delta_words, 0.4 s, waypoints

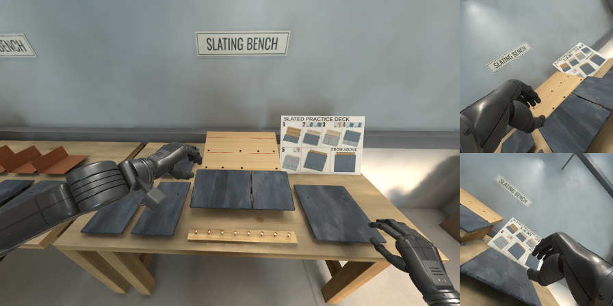R 408 433 230, 3 55 84, 2 -84 55, 28, tips 15 25 124, 21 68 126, 4 68 125, -12 68 122, -28 72 109. L -107 288 350, 34 80 49, -38 59 -71, 27, tips 15 -25 125, 21 -67 126, 4 -68 125, -12 -68 122, -28 -72 109. Base. Head 3 28. Camera 1331, 0 56 83, 100 1 0

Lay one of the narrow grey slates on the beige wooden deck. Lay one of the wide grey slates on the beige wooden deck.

R down 29 near 2 tipaway 0 close 4t500502500i500499500m500498500r500500500l500498500 L left 122 down 108 near 16 tipaway 17 ccw 13 tipright 4 close 3t500498500i500500499m500502500r500500500l500502500 B500500500
